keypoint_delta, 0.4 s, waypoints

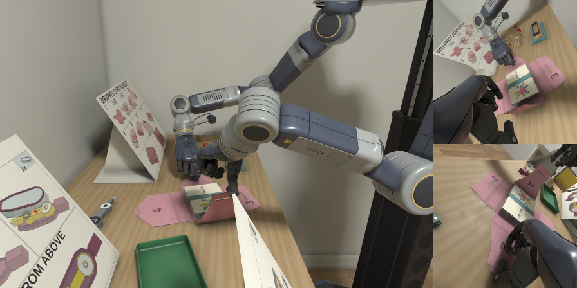R -65 433 841, 0 100 0, 31 0 -95, 15, tips 17 26 106, 17 68 108, 6 44 74, -10 41 66, -21 39 59. L 19 308 564, -6 99 9, 43 11 -89, 27, tips 16 -17 107, 16 -75 108, 7 -44 74, -10 -41 64, -22 -40 57. Base. Camera 430, 1 35 94, 100 -2 0

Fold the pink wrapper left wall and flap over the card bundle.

R501506498498499507501499499t500500500i498506504m500500500r500500500l500500500 L534552428472496566478474552t501499500i500500500m500500500r500501502l500500501
